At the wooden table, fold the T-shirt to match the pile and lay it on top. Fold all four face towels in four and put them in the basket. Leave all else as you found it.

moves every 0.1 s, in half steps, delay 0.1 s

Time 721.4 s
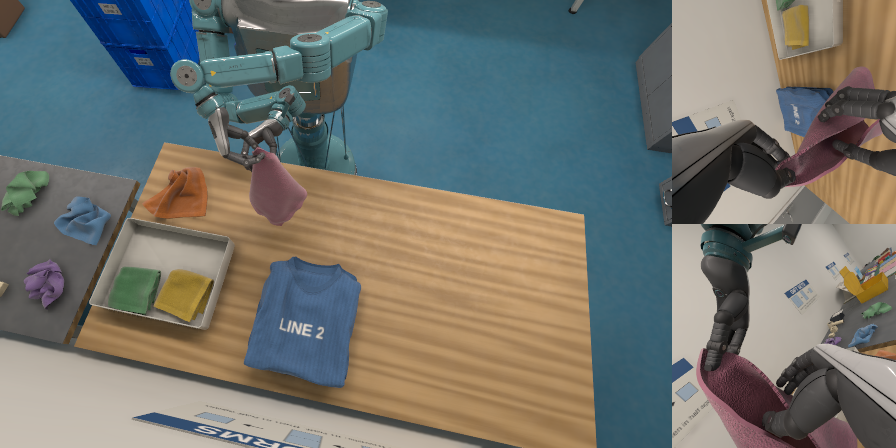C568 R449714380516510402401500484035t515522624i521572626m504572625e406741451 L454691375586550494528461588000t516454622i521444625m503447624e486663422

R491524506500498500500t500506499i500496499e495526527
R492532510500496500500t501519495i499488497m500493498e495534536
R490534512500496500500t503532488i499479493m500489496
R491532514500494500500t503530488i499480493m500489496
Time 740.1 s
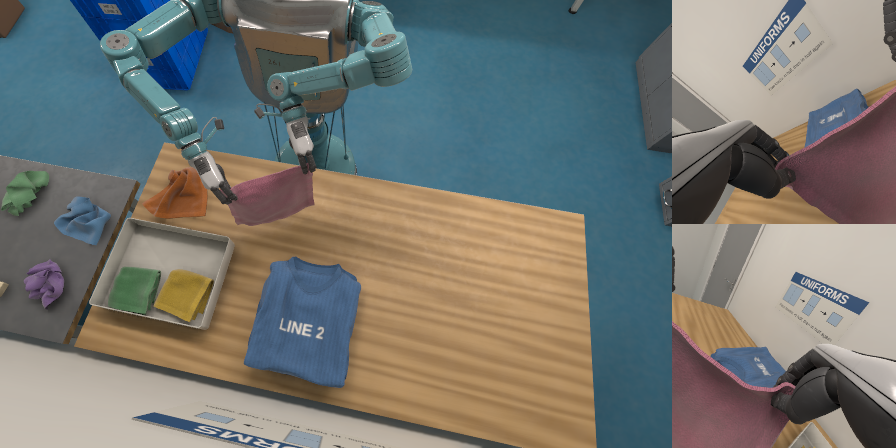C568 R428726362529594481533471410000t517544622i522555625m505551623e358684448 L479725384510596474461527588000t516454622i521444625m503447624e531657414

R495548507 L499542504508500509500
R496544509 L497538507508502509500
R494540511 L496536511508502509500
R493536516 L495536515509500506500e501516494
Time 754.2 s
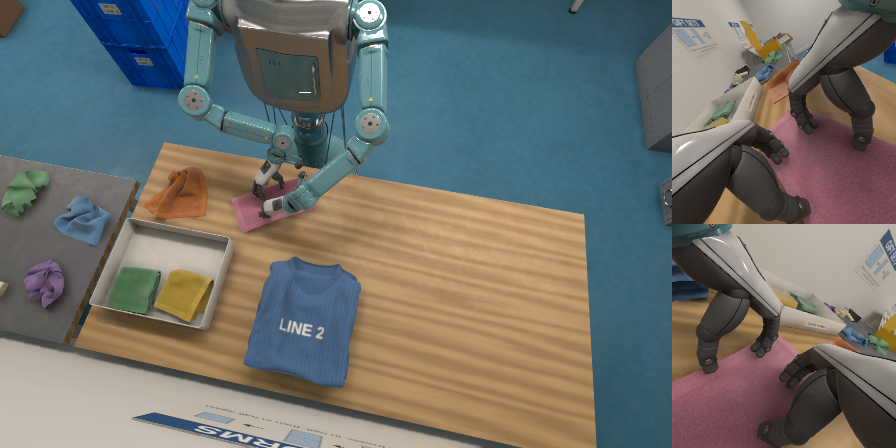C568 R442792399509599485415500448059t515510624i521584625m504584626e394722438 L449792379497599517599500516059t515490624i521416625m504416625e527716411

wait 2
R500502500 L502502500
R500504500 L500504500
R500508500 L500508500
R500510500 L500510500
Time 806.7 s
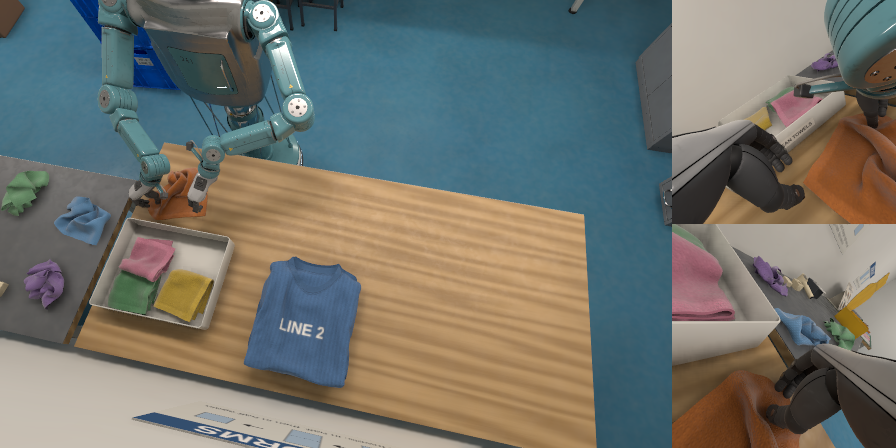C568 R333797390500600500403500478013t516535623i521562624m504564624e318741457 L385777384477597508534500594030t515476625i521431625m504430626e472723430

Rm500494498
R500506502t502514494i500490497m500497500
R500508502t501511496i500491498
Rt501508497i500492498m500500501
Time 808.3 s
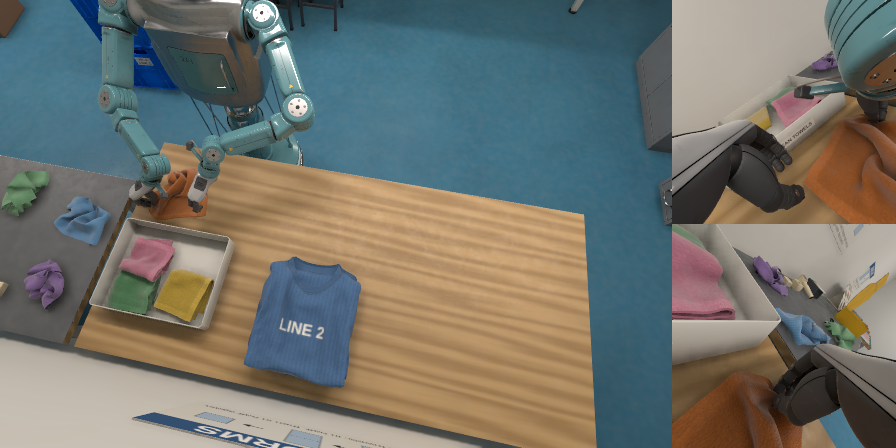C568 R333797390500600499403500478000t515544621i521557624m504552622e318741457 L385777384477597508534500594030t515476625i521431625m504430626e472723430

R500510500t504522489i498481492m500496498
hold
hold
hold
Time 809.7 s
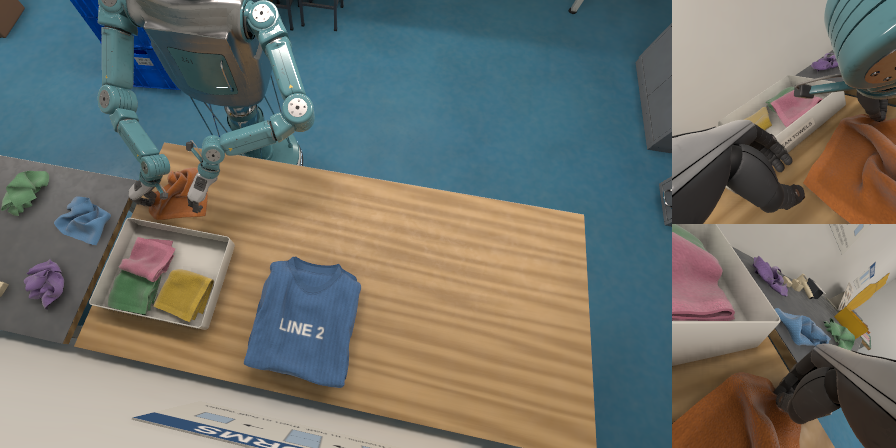C568 R332796390500600500403500477000t512549620i518556624m505552623e318741457 L385777384477597508534500594030t515476625i521431625m504430626e472723430

R502486500
R502484500
R500486500
R500488500
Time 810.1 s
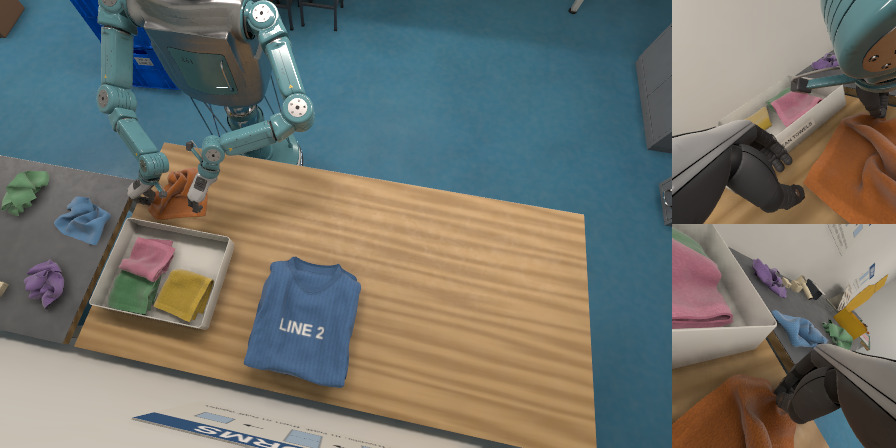C568 R333793390500600500403500477000t512549620i518556624m505552623e318741456 L385777384477597508534500594030t515476625i521431625m504430626e472723430

R500490500
hold
R500498500
hold
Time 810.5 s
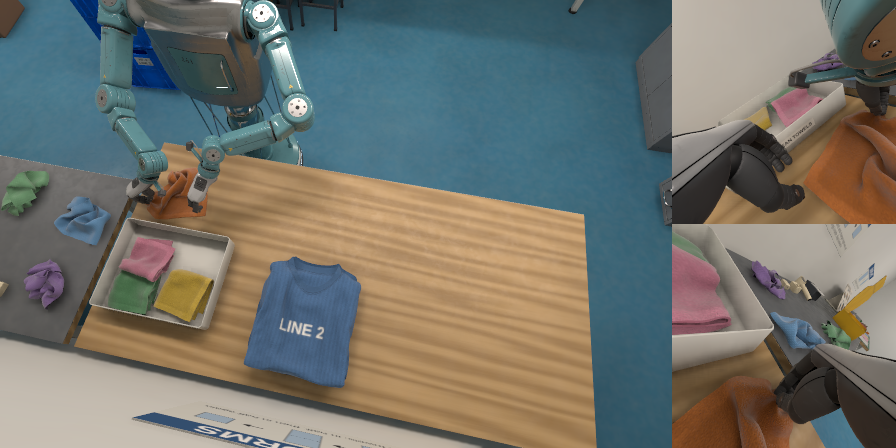C568 R333792390500600500403500477000t512549620i518556624m505552623e317740456 L385777384477597508534500594030t515476625i521431625m504430626e472723430

hold
R500498500498496498500 L500500500500498500500
R500498500495488497500
R498498500493480495500 L500500500500496498500
R500496502491476496500 L500500500500494498500t500501500i500499500
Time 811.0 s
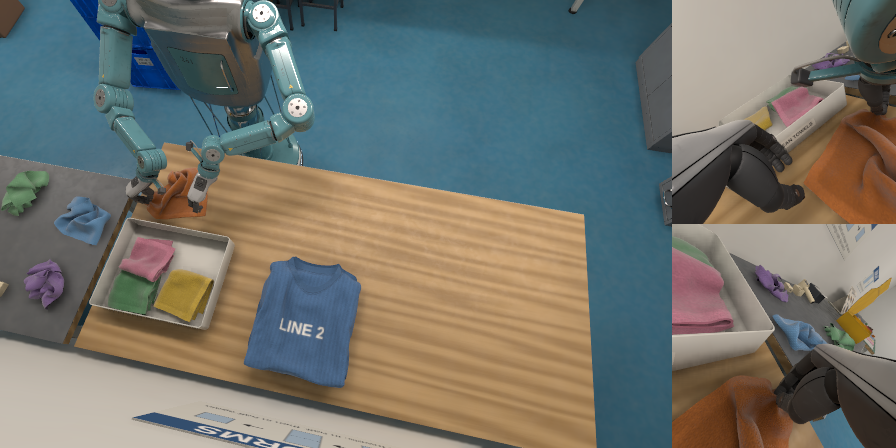C568 R333791390501600498404501472000t512549620i518556624m505552623e315741457 L385777384477597508533500595030t515476625i521431625m504430626e472723430

R499494504491474496500 L500502500500494498500
R498494502491472496500 L500502500500494498500
R498496502491472494500 L500502500500494498500
R498498502491472494500 L500502500500494498500m500499500
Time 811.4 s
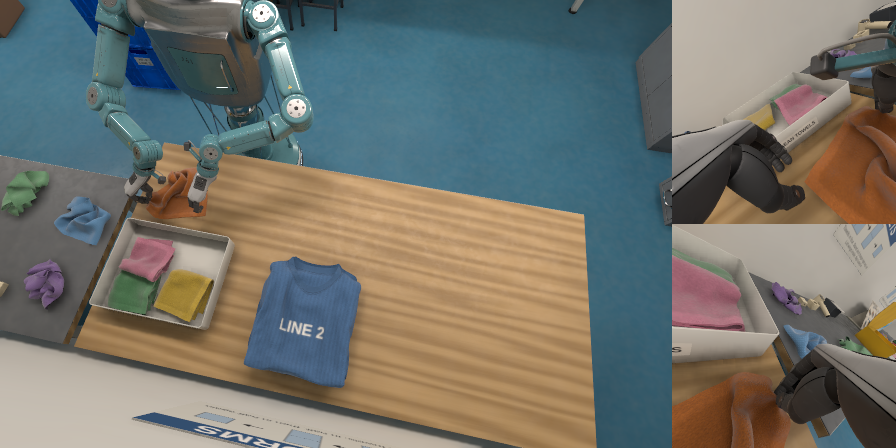C568 R333790390506600492412501453000t512548620i518556625m505552623e306743461 L385778384478597507528500596031t515477625i521430625m504430626e471724430

R498496502491474494500 L500502502500494500500
R498496500491474494500e459496518 L500504502500494500500t500501500
R500496500493472493500t506520490i502480491 L500504500500494498500
R498496500491472494500 L498504500500494498500i500499500
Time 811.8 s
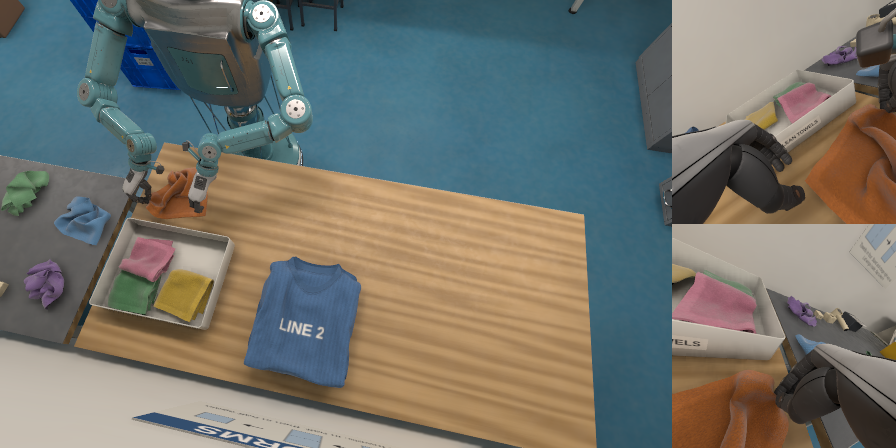C568 R333789390512598487422501437000t512548620i518556625m505552623e297744466 L385778384478597506524500597032t515477625i521430625m504429626e471724430

R498498502491472494500 L498504500500494498500
R498496502491474496500m500494497 L500504500500494498500m500499500
R498496500491474496500i498485493 L500504500500492498500
R498498500491472494500 L500504500500492498500t500501500
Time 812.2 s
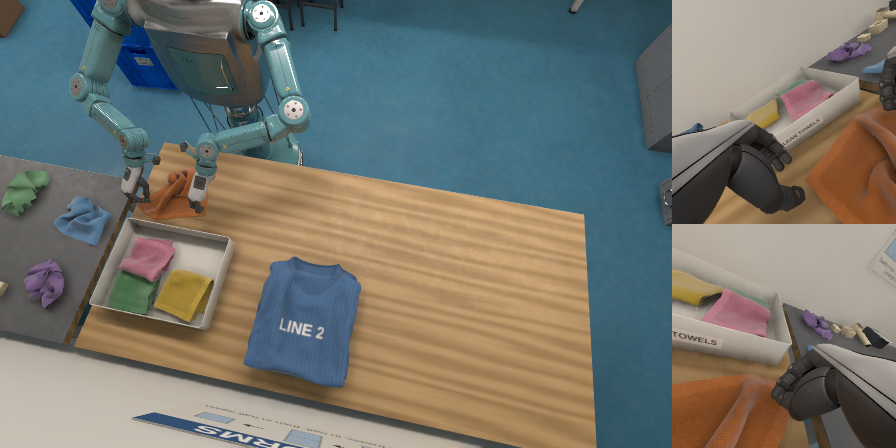C568 R333788390519597483437499423000t514551619i522551623m505553623e290743470 L385779384479598504519500598033t515477625i521429625m504429626e469725430

R498498500493478493500t501493505i499501502m500498502 L500502500
Rt502492505i500499502m500498502 L500502500
R500500500
R500500500500500500500t503505498i499490496m500496498
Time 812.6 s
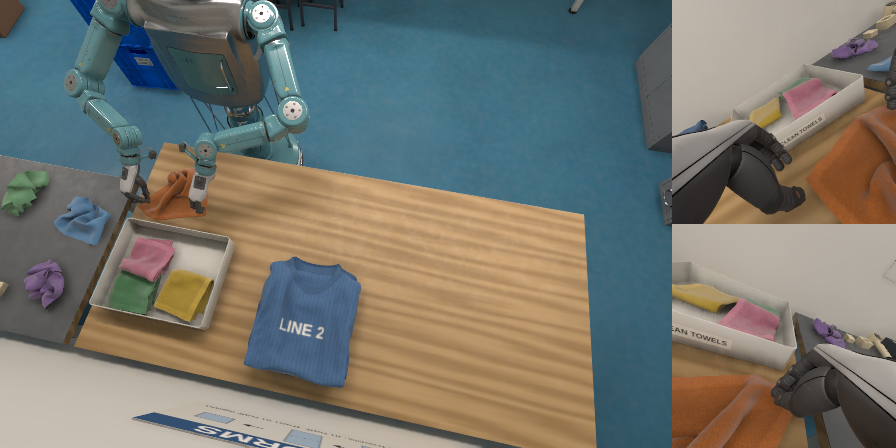C568 R333788390524595482447497415000t514548623i522554627m504552626e285743474 L385779384480598504517500599034t515478625i521429625m504428626e469725430

R500500500t502504499i499491497
Rt501498500i500496498m500499499
hold
Ri500497499m500499500
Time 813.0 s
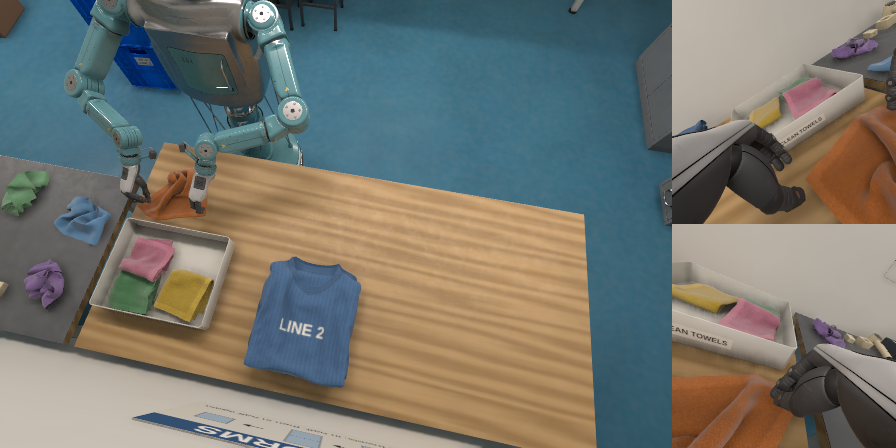C568 R333788390524595482447497415000t514548623i522553626m504552625e285743474 L385779384480598504517500599034t515478625i521429625m504428626e469725430

Li500499500
R498498502 L498500500500506500500t500503500i500497500m500497500
R497494507498498498500 L496500503498512500500t500501500i500499500m500499500
R496488513493498497500t500497500i499499499m499501499 L496500503498522498500t500503500i500497500m500497500
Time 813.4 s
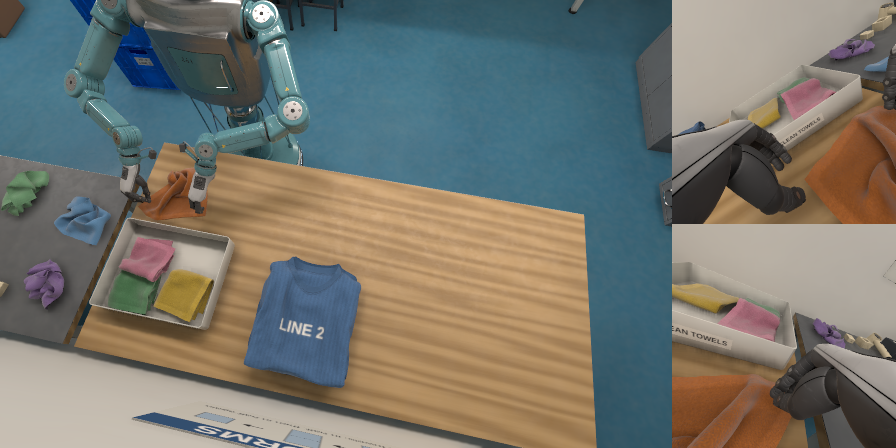C568 R333788391524595482447497415000t514547622i523553626m504551626e285743474 L385779384480598504520500598037t515479625i521427625m504427626e469725430

R495484517491496498500t500495501i499500500m499502500 L493502505495530497500t500501500i500499500m500500499
R493482518493496497500t500488501i501507500m499508500 L493502504496534499500t500502500i500498500m500498500
R493482518493496497500t500491502i501504501m499504501 L491502506496536499500t500501500i500500499m500499500
R494482520491496498500t500489501i500507500m500507500 L491502506496536499500t500502500i500499500m500498500
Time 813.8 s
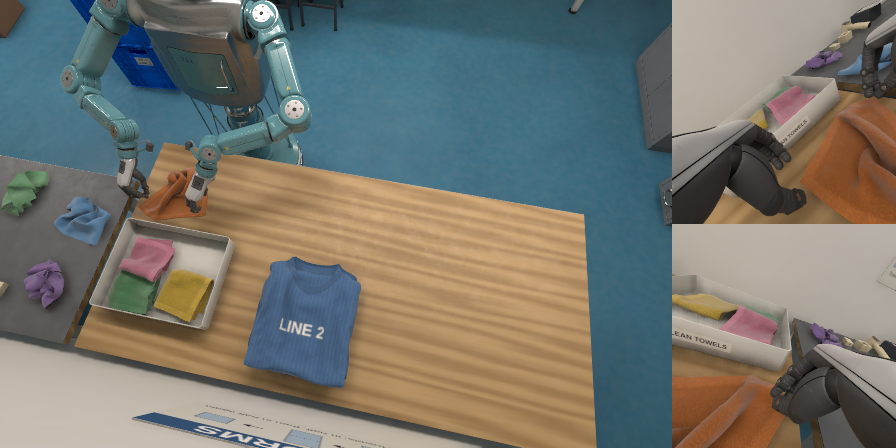C568 R332784394526594478449494414000t514540623i523555626m503555625e281742478 L383780385482598505540502591040t515481625i521425626m504426625e470724430

R494482520491496498500t500496501i499502500m501502500 L491502506496536499500t500501500m500499500
R494482520491496496500t501494500i499504499m501505500 L491502506497536496500t500501500i500498501m500499500
R493480518491496496500t501499500i499501499m501501500 L491502506497536496500i500499500e496480493
R493482518493496497500t501497500i499504500m500504500 L491502506496536499500t500501500i500499500m500499500
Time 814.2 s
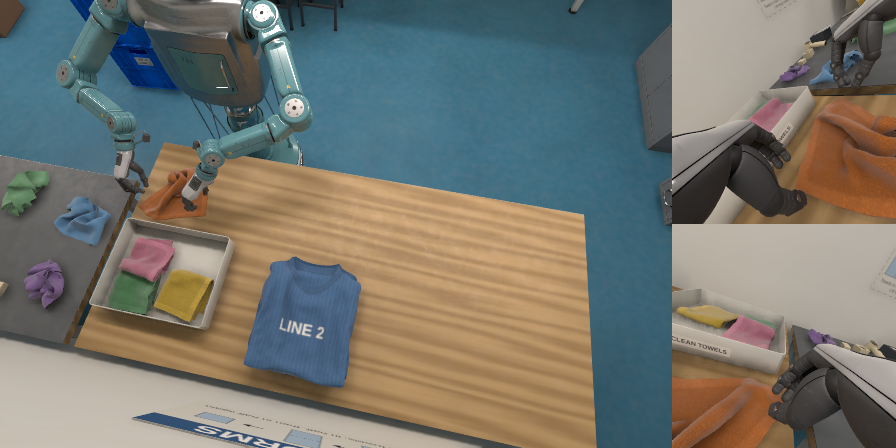C568 R330780398529591472451489413012t514533624i522560626m503560626e276742483 L381780386486599507563504577043t515482625i521424626m504424625e471722429

R494482520493496497500i500502500m500502500 L491500506496536499500
R494482520491496496500t501497501i500503500m501503500 L491502506496536499500t500502500i500499500m500499500
R494482520491496496500t501499501i500501500m501501500 L491502506496536499500t500501500
R495482517491496498500t500497501i499503500m500503500 L491502506496536499500t500501500i500499500m500499500
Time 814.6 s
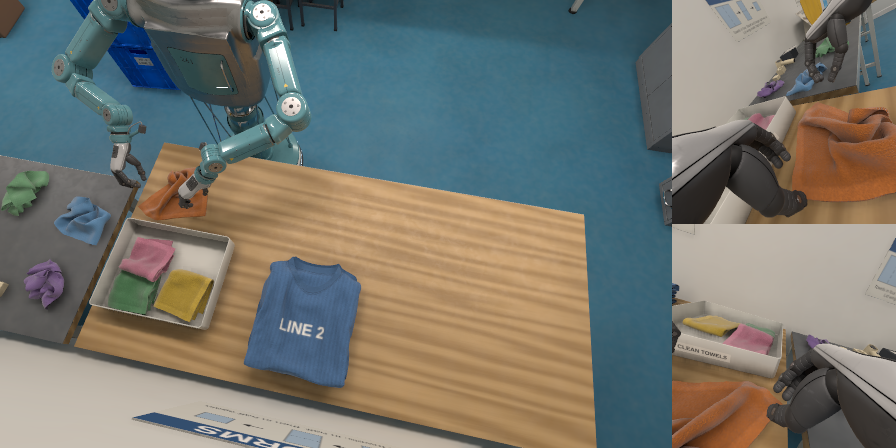C568 R329776402532589467454485413017t515531624i522563626m504563626e272741488 L379781388489599507581505558044t515483625i521423626m504423625e469720428

R495482517491496498500t500499500i500501500m500501500 L491502506495538497500
R493482518491496498500t500497500i500503500m500503500 L491502506495538497500t500501500i500499500m500499500
R494482520493496497500t500500499i500500499m500499500 L491502508495536497500
R494482520493496495500t500496500i500504500m500504500 L491502506496536499500t500501500i500499500m500499500
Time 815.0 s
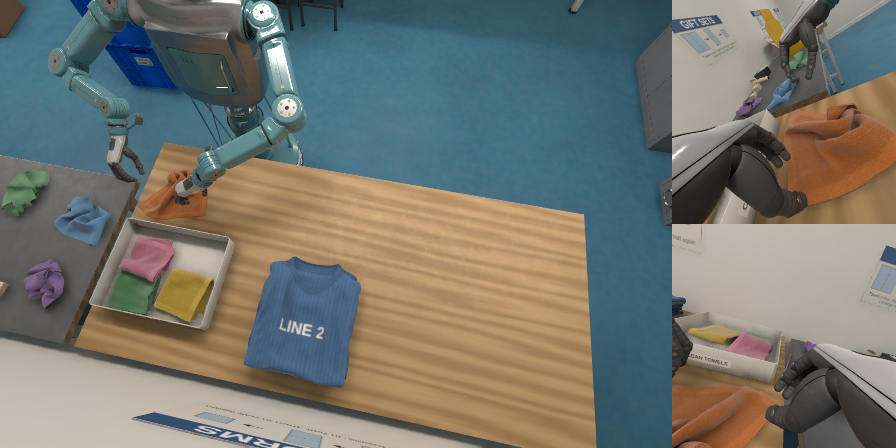C568 R328772405535586463456480413022t515528625i521565626m504565626e268739494 L378781389492600506594505534046t515484625i521423626m504422625e466720427

R493480518491496496500t500499500i500501500m500500499e482482524 L491502506496536499500
R493482518491496498500t500496500i500505500m500505499 L491502506495536497500t501501500i500499500m500499500
R494482520491496498500t500499500i500501500m500501500 L491502508495536497500
R494482520491496498500t500496500i500504500m500505500 L491502506495536497500t500502500i500499500m500499500
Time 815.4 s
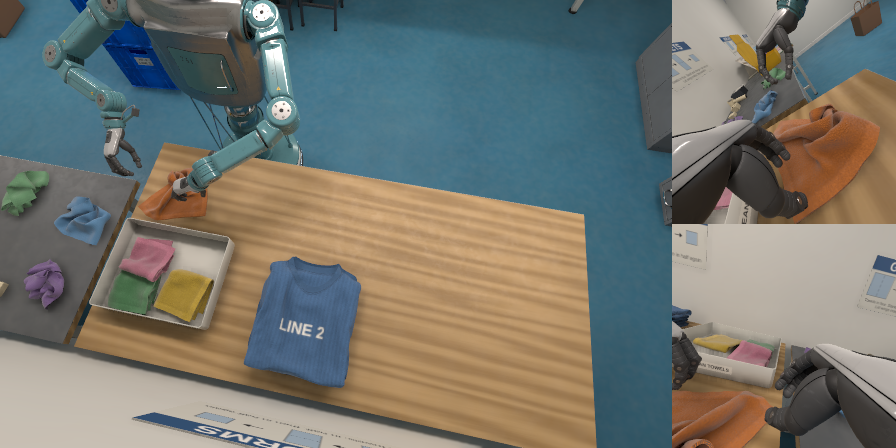C568 R327768409538583459458476413027t515526624i521568625m504568625e264736499 L376781390495600505600504508048t515484625i521422626m504421625e461722427

R493482518493496495500t500499500i500501500m500501500 L493502505495536497500t500501500
R493482518493496495500t500496500i500504500m500504500 L491502506495536497500t500501500i500499500m500499500
R493482518491496498500t500499500i500501500m500501500 L491502506496536499500t500501500
R495482517491498498500t500496500i500504500m500504500 L491502506498534498500i500499500m500499500e464494495
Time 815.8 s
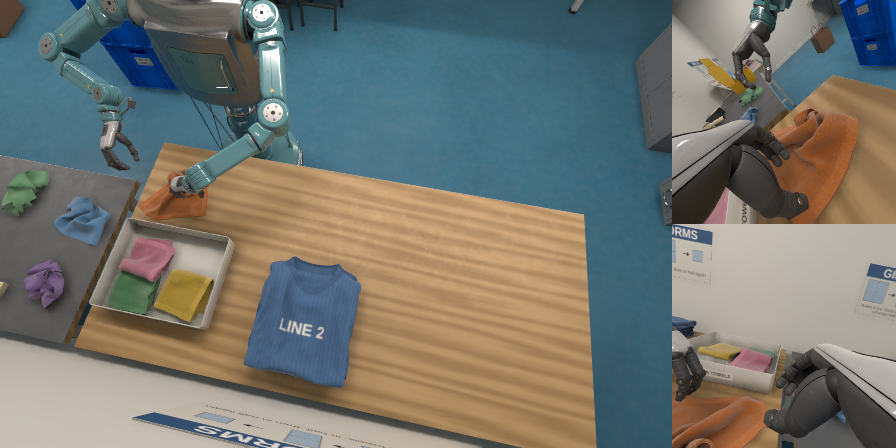C568 R325764413541579455459472413032t515523624i521571625m504571625e261733504 L374782391498600502598502481049t515485625i521421625m504421625e454724426

R497486515493498497500t500499500i500501500m500501500 L493504505497530496500e467490496
R496488513495498497500t500497500i500503500m500503500 L495502503497522496500e471494498
R496490509496498499500 L496500503498516498500
Ri500501500 L498500502498510500500
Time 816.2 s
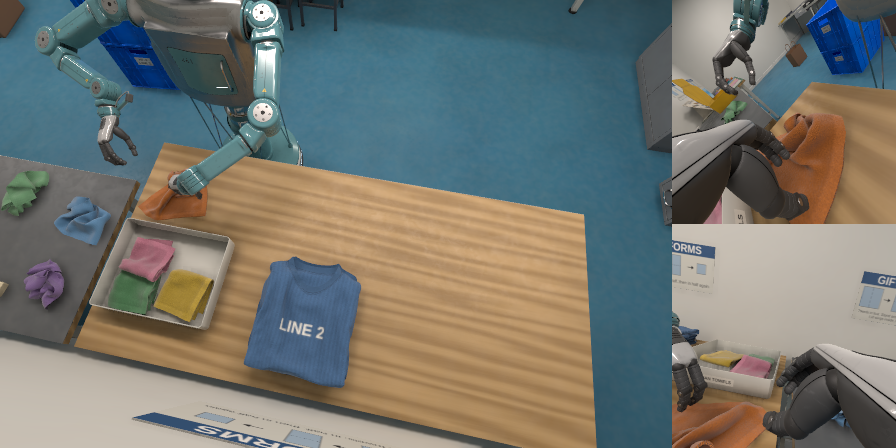C568 R325760416543576452460468414037t515521624i521574625m504574625e259731509 L373782392500600500592500462051t515486625i521420625m504420625e447723425

hold
R500500500
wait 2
B506500499
B517500498
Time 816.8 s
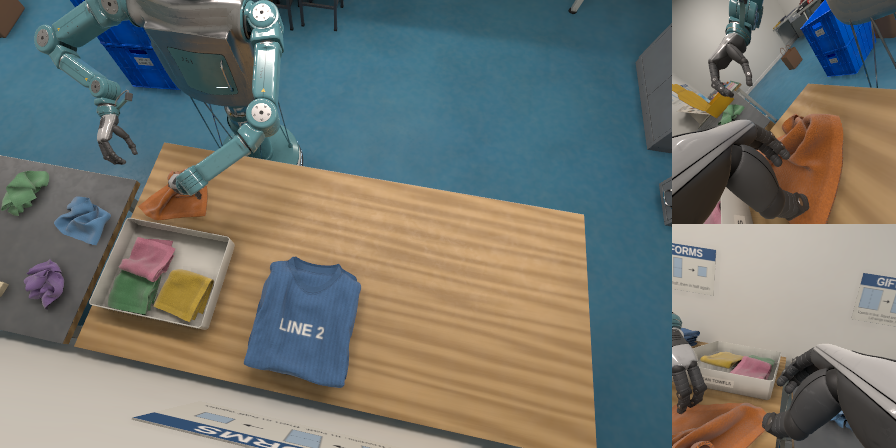C568 R325760416543576452461468414039t514520624i521574625m504575625e259730510 L373782393500600500591500459051t515486625i521420625m504420625e446723425

B526499497
B524499497
hold
hold
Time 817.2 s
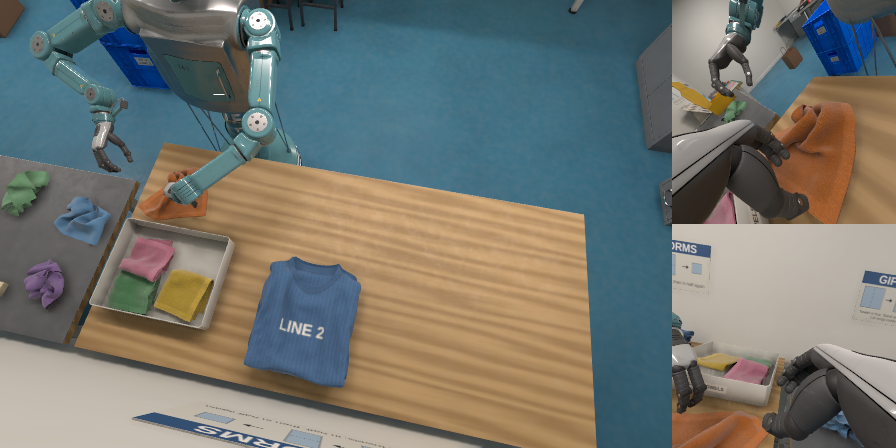C568 R321761407543576452460468414039t515520624i521574625m504575625e257730502 L370783383500600500591500458051t515486625i521420625m504420625e443723416

hold
hold
hold
hold
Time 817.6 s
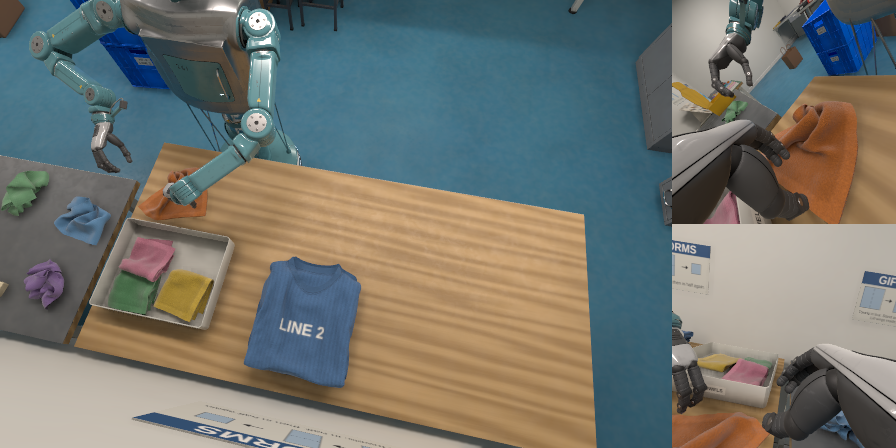C568 R322760408543576451460468414039t515520624i521574625m504575625e257730502 L370782384500600500591500458051t515486625i521420625m504420625e443723416

hold
hold
L500502500
L500508500
